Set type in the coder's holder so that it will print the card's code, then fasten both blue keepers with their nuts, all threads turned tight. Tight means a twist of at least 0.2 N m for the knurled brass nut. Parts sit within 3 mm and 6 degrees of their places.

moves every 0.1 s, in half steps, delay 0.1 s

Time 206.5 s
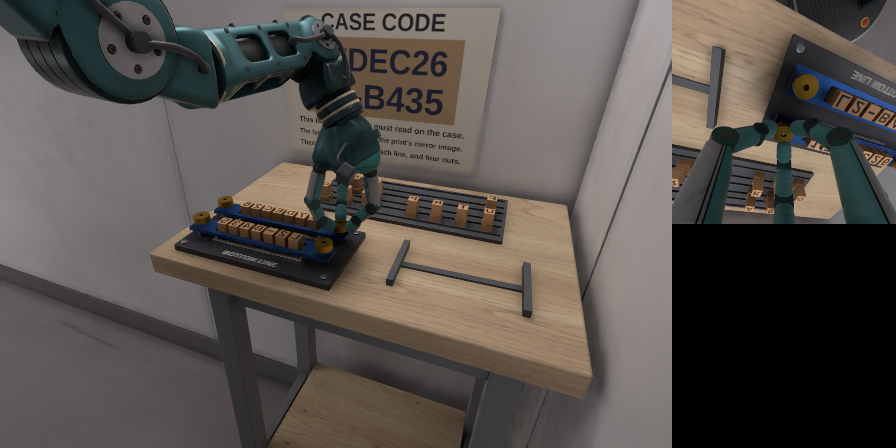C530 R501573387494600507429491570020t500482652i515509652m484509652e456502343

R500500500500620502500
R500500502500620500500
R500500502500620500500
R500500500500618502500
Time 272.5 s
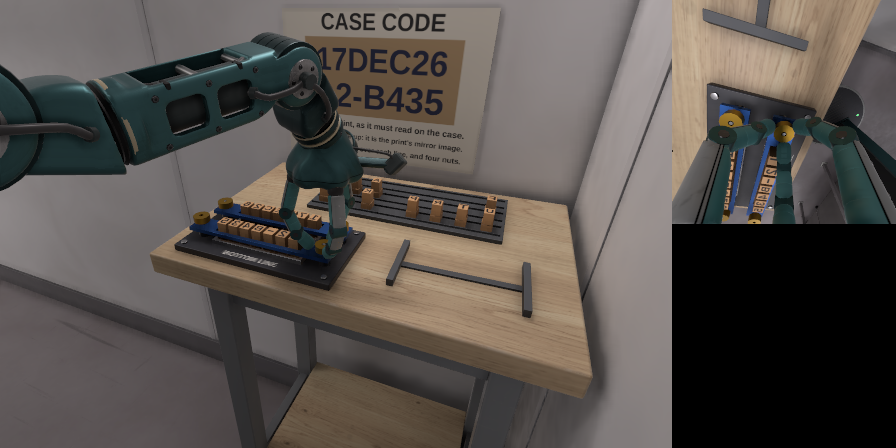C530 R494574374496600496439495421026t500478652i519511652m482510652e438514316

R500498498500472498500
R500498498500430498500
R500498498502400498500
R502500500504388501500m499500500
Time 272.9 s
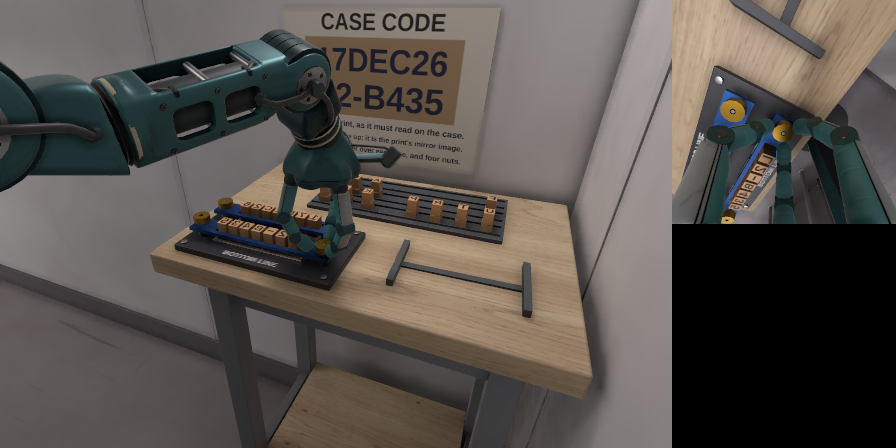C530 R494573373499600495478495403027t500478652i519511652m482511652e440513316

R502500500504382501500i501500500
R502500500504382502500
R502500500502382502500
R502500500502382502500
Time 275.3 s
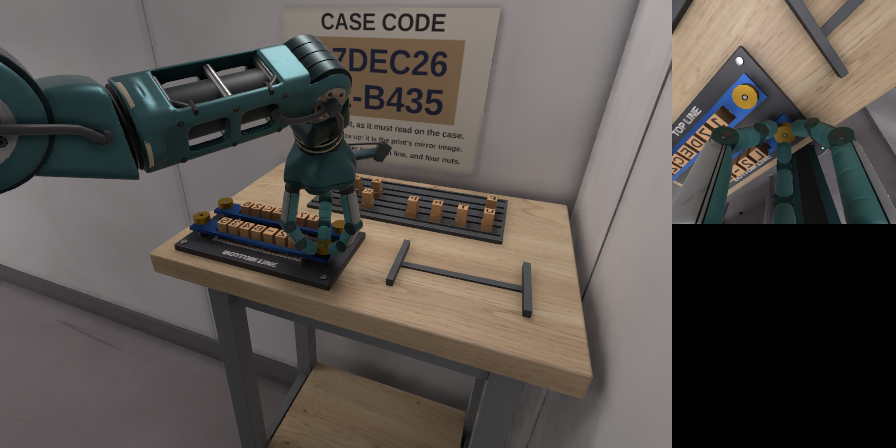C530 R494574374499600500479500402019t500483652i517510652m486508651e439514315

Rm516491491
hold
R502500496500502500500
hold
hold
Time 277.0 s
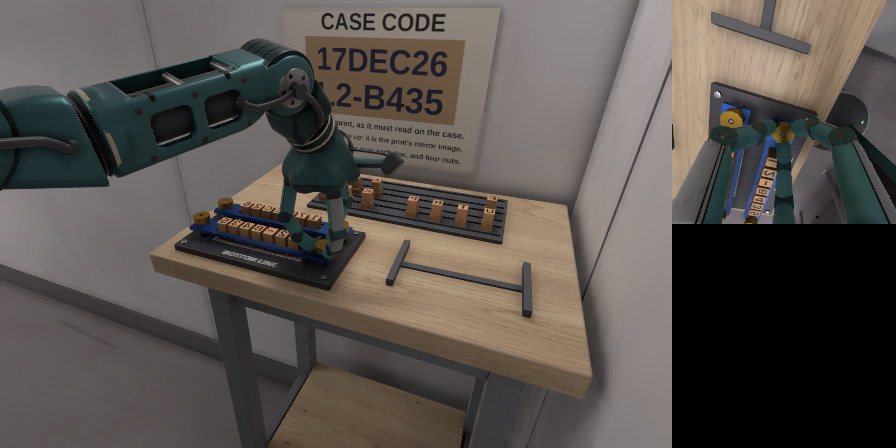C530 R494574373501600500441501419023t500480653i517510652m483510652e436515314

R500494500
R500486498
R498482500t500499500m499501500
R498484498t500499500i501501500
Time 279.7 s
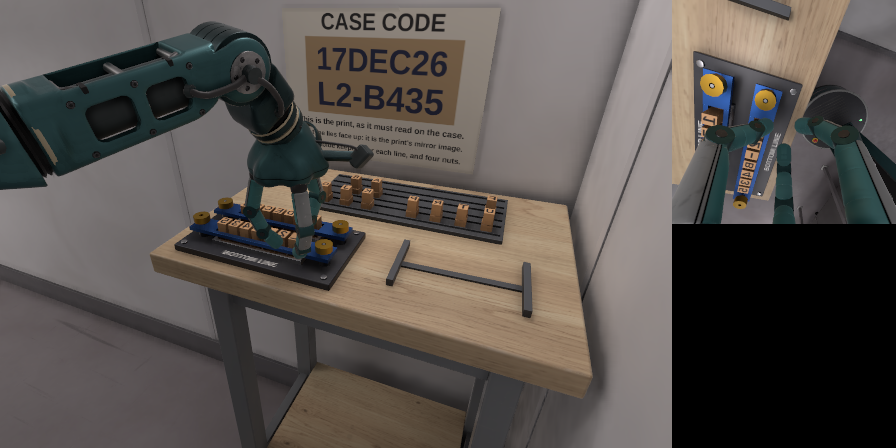C530 R485570369500600500440500420030t500477653i520512653m480511652e426515310

R498494500500498500500
R494490501498490498500
R492492503497476496500
R487494508493452491500
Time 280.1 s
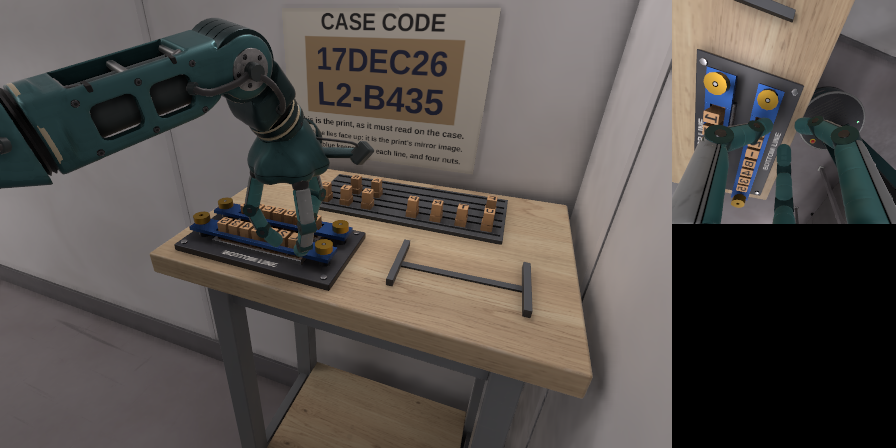C530 R484569370502600499447500415031t500476653i520512653m479512652e426515310

R482498512488428486500
R478498515486408482500
R474498517486394480500
R472500516484388480500
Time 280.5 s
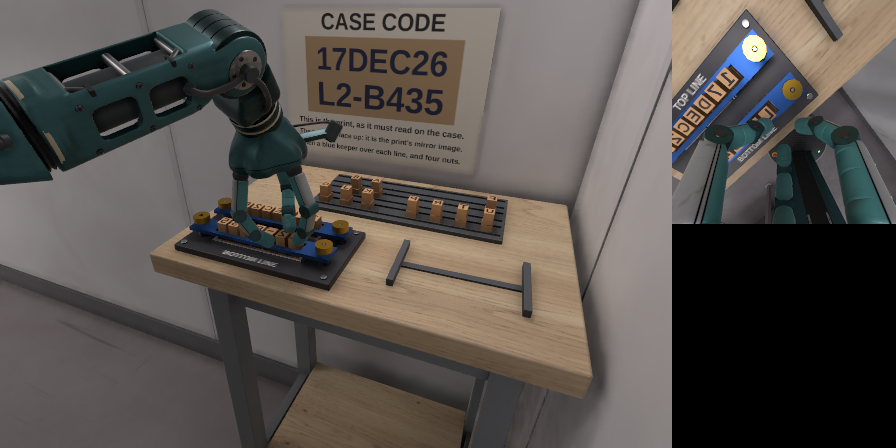C530 R480568372517598495508493401031t500476653i520512653m479512652e425515311

R474500515484386480500
R478500515484386482500
R480500516484388482500
R480500516482386484500
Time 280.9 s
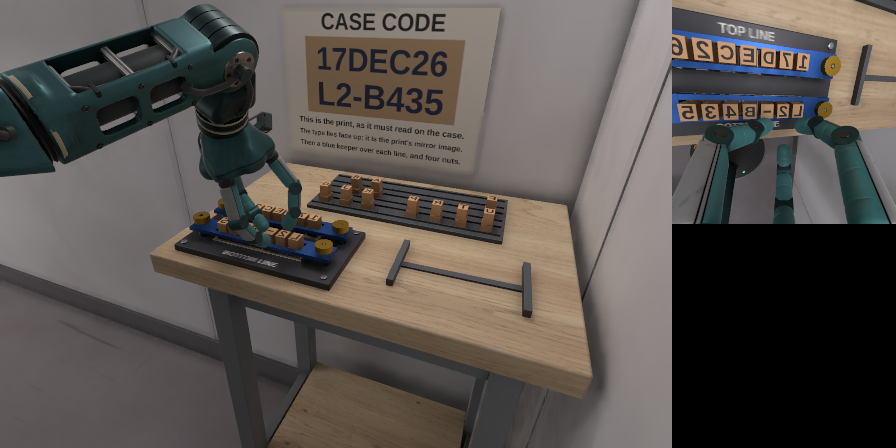C530 R475568376533594505577477440031t500476653i520512653m479512652e426514313

R478500513482386484500
R476500513486388480500
R476500513491390475500
R474500513494390469500
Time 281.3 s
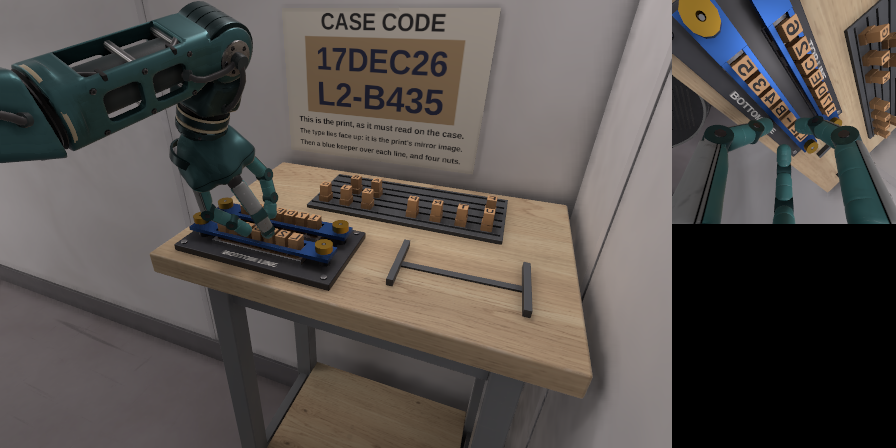C530 R470568379536590524590460517031t500476653i520512653m479512652e425514316

R476500515496390467500
R476502515490390468500
R478500517484390470500
R475500519477390475500
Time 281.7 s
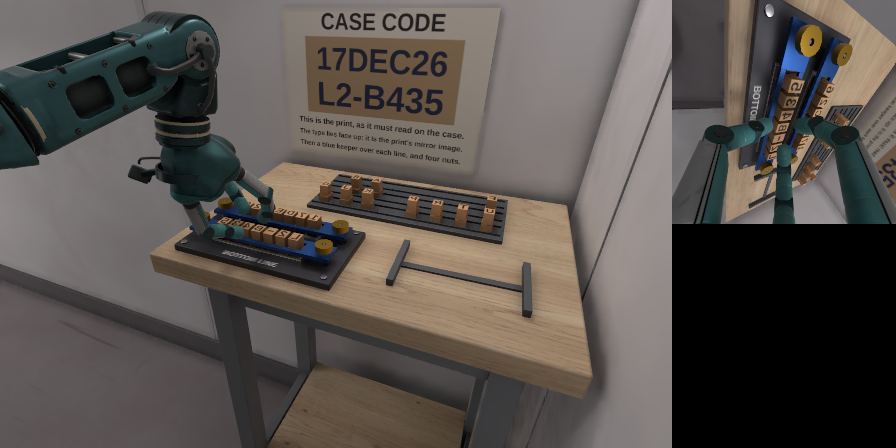C530 R465568383527585545538447576031t500476653i520512653m479512652e420515315

R477500519470390482500
R477498519468390486500
R477498519469390488500
R478498517477388487500
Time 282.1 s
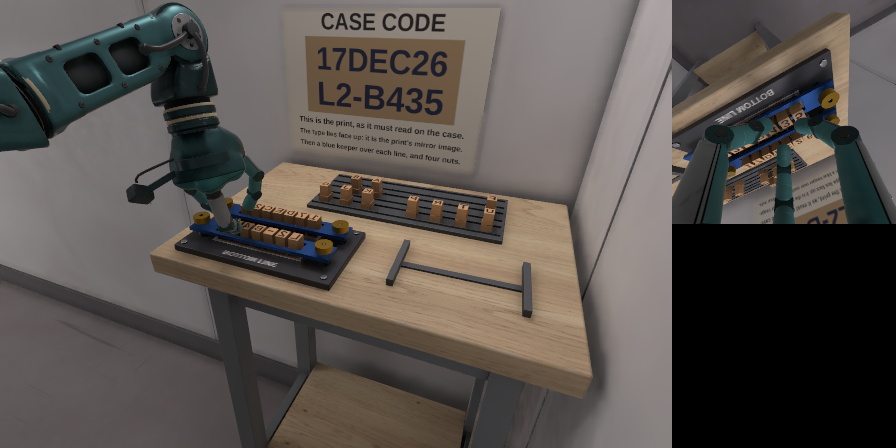C530 R459568387502593538462466586031t500476653i520512653m479512652e421513321

R478498515486386484500
R478500515490386481500
R478500515490386481500
R476500517490386483500
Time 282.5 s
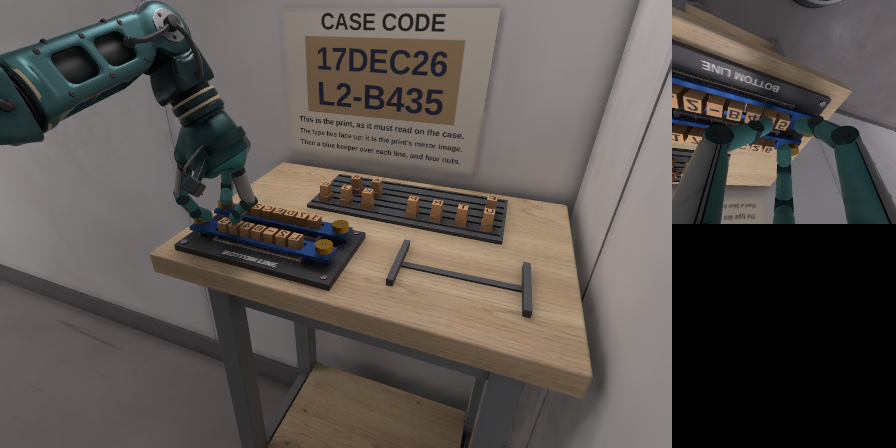C530 R454568390487596523406481529031t500476653i520512653m479512652e418513321

R476500517488388482500
R475500519488386482500
R476500517490388485500
R478500515490398487500
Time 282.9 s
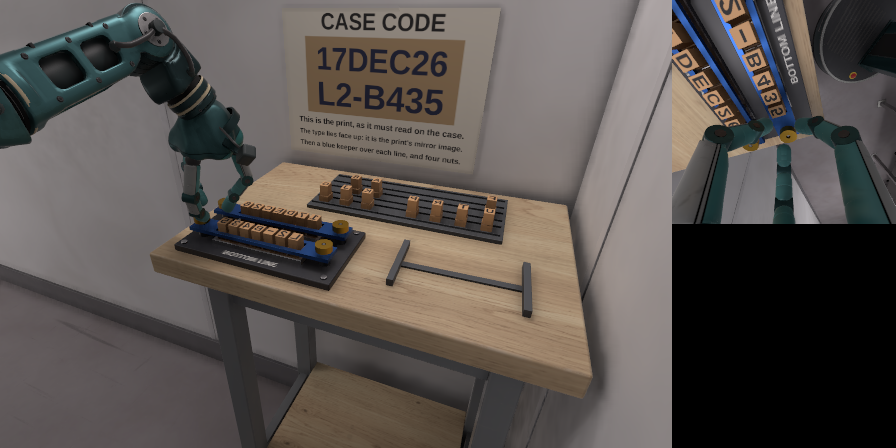C530 R449568393488599503413491451031t500476653i520512653m479512652e416513321

R480498514492414487500
R487498510495440491500
R491500505497462494500
R496500501498482498500
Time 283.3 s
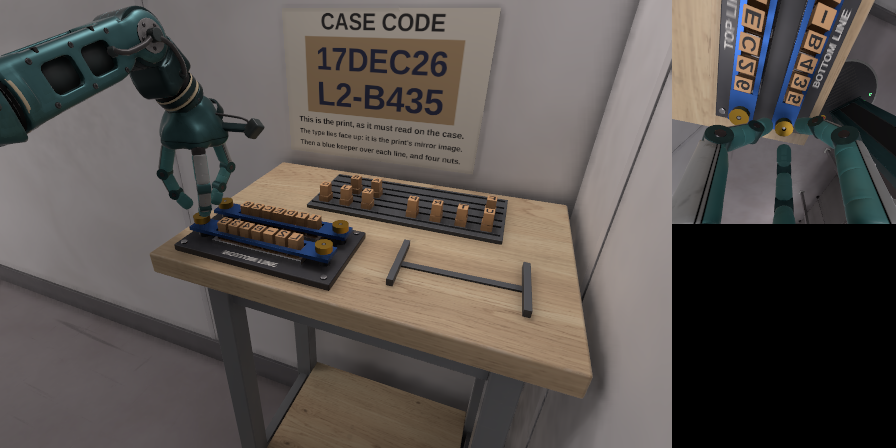C530 R446568395497600495445494417031t500476653i520512653m479512652e416513322

hold
hold
hold
R498506500502498500500
R496510498502494498500
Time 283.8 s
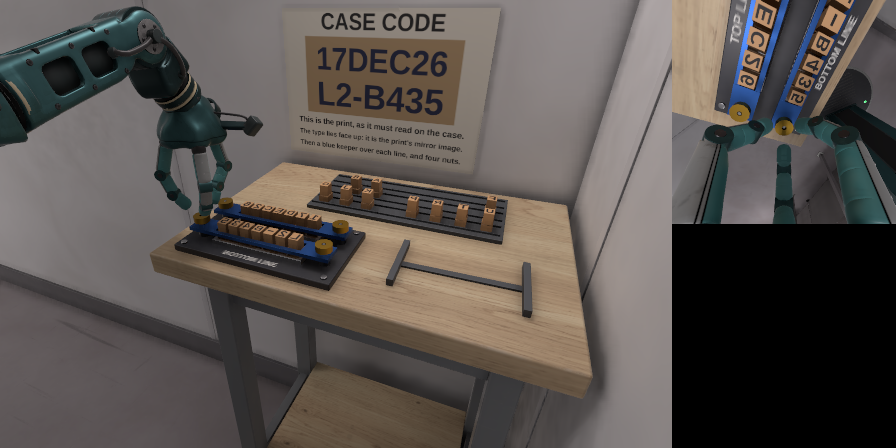C530 R446568395497600495447494415031t500476653i520512653m479512652e416513321

R496516498502492498500
R496518498502494500500
R498518498500496500500
R500512500t500503500i497498500m502499500
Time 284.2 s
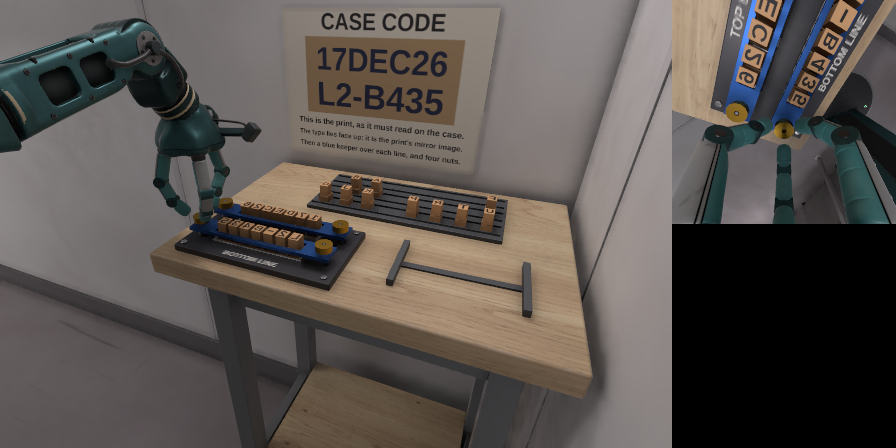C530 R445572395497600496452495413031t500476653i520512653m479512652e415514320

R500506500500500500500t500505500i495497500m504498500
R500502500t500505500i495497500
Rt500505500i495497500m504498500
Rt500503500i499499499m504497500
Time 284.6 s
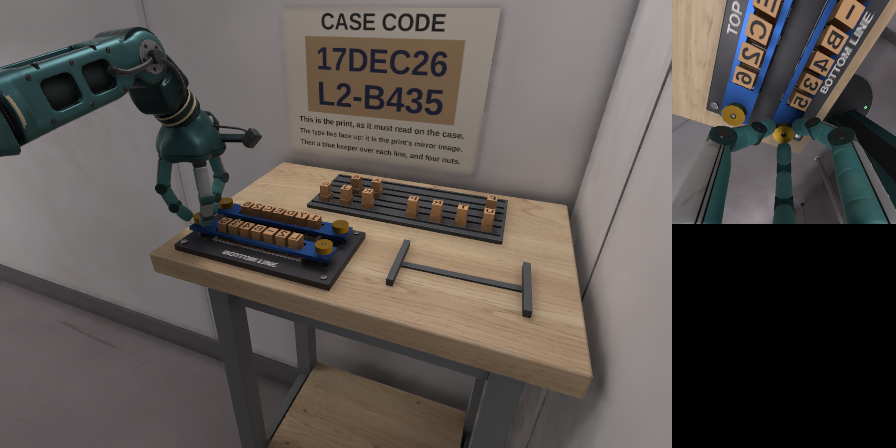C530 R445573395497600495452495413023t500480653i517510653m482510652e415514320

R500500500t500500499m502499500
R500500500500508500500t500504498i494496497m504498498
R500500500500546500500t500508496i489494495m508496495
R500500500500584500500t500508497
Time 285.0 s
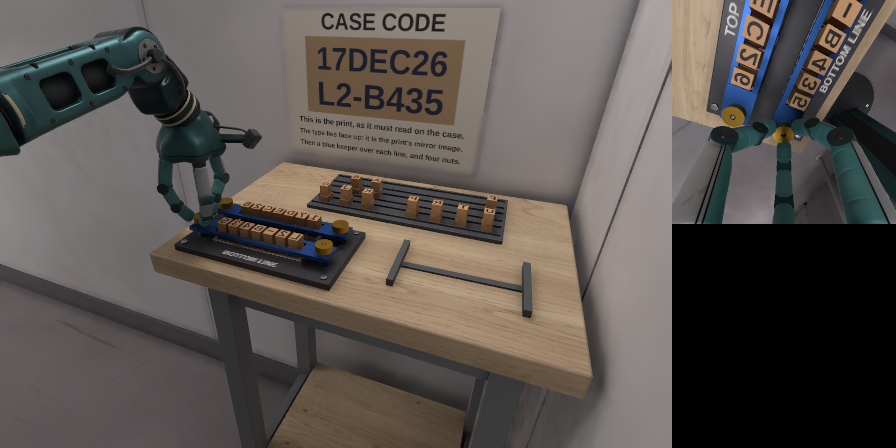C530 R445573395497600496440495420021t500481652i516509653m483510652e415514321

R500500500500608500500m508495496
R500500500500618500500t500508497i490494495m509495496
R500500500500620500500t500509496i489493494m510494495
R500500500498620500500i488493494m511494495
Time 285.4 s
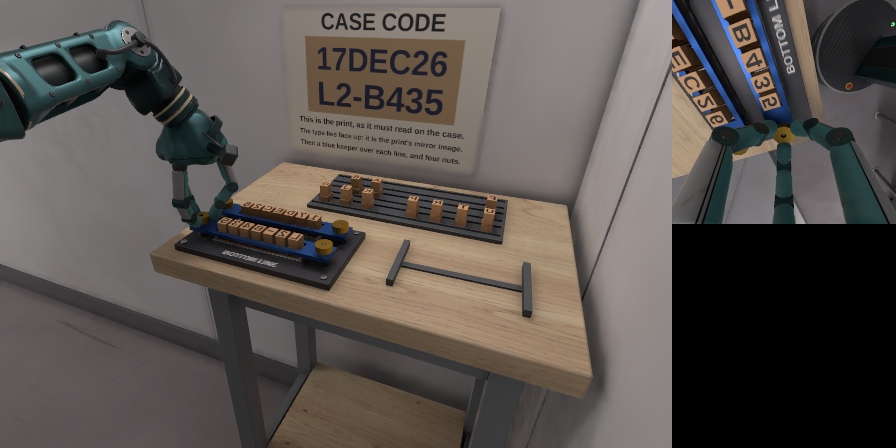C530 R445573395494600500401494490020t500482652i515509652m484510652e414510329

R500500502498620500500
R500498502498620500500
R500498502498620500500
R502498502498620500500
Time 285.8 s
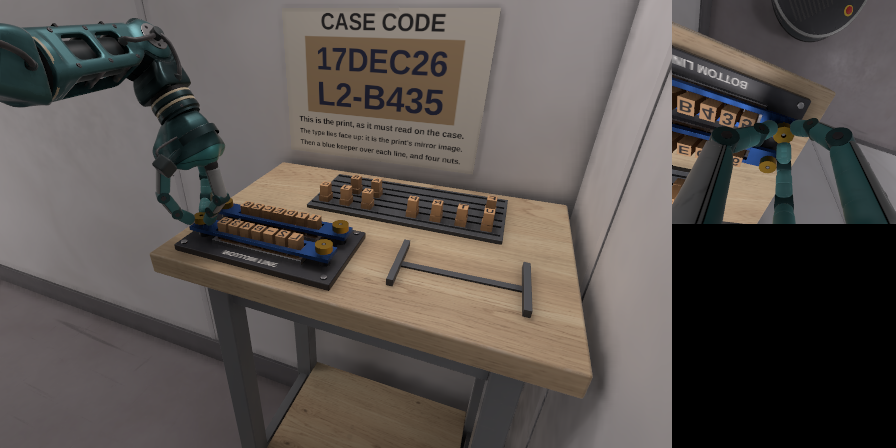C530 R445573395496600505428494569020t500482652i515509652m484509652e418501342

R502498502500620502500
R502498502500620502500
R502498502500622502500
R502498500500622502500
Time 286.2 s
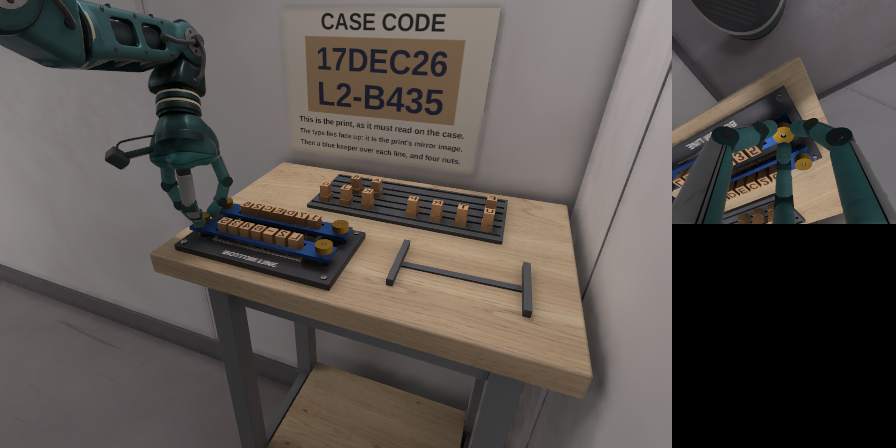C530 R445573395501600506508494600020t500482652i515509652m484509652e425491351

R502498500500620502500
R502498500500620502500
R502500500502622502500
R504500501502622502500
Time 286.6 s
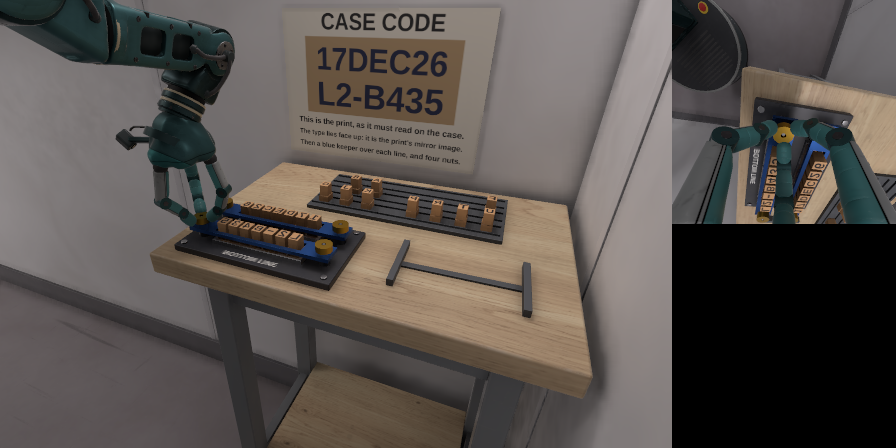C530 R445573395506600503582494558020t500482652i515509652m484509652e430494346

R502498498502620502500
R502500498502620502500
R502500498502620502500
R502500498502622500500
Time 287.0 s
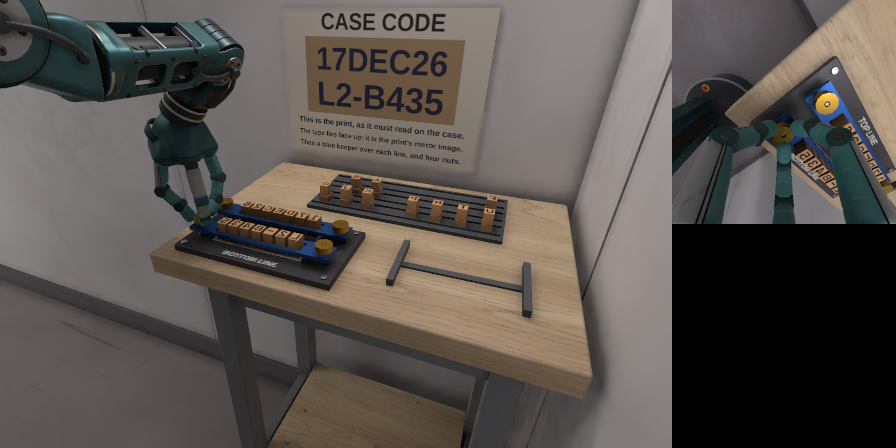C530 R445573395505600498596494474020t500482652i515509652m484509652e428504334

R502500498502622500500
R502500498502620500500
R500500498502620500500
R500500498502620498500t500508497i490494496m509495496
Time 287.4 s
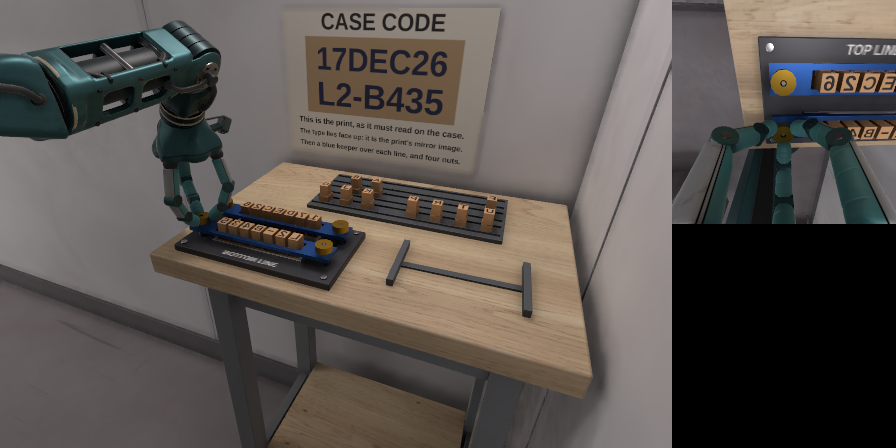C530 R445573395502600494542494409020t500482652i515509652m484509652e421512323

R500500498502608498500t500503499i496498498m504498498
R500500500502592498500t500499500i501500500m499500500
R500500500502558498500t500499500
R500500500502524498500t500498500i501501500m499501500
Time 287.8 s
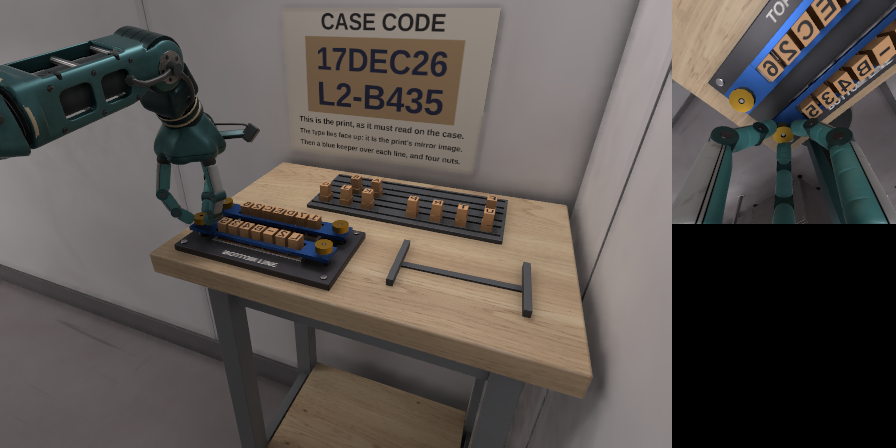C530 R445573395499600495478495403023t500480653i517510653m482510652e417514320

R500500500t500498500i502501500m498501500
Rt500498500
R500500500500496500500
R500500500500464500500i502501500
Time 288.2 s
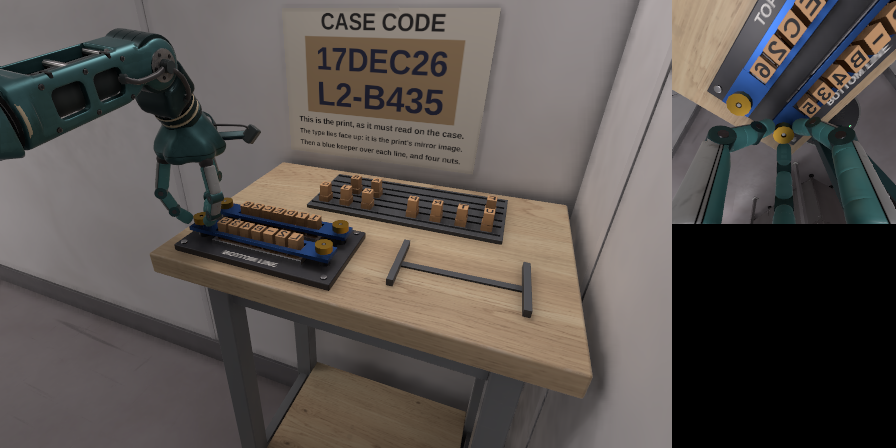C530 R445573395499600496477495403027t500478653i518511653m481511652e416514319

R500500498498422500500t500499500
R500500500500394500500
R500500502500384500500
R502498502500382500500
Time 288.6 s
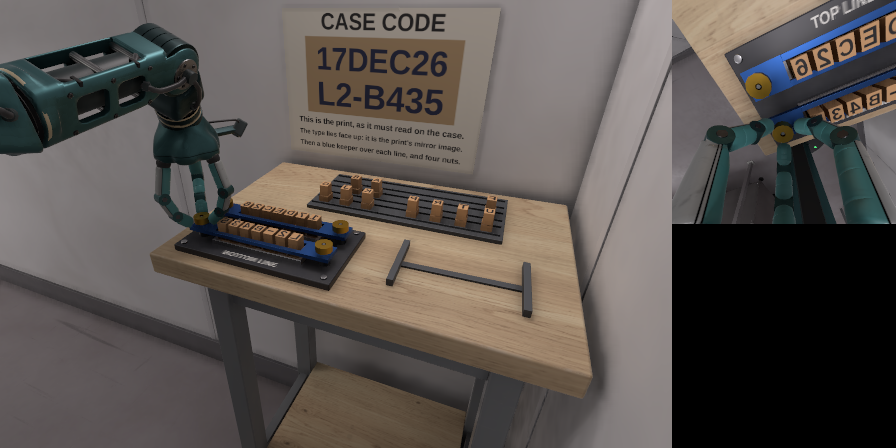C530 R445573394503600495544494410029t500477653i520511653m481511653e421512323

R502498502500380502500
R500500500500380502500
R500500500500380502500
R500498500500382500500
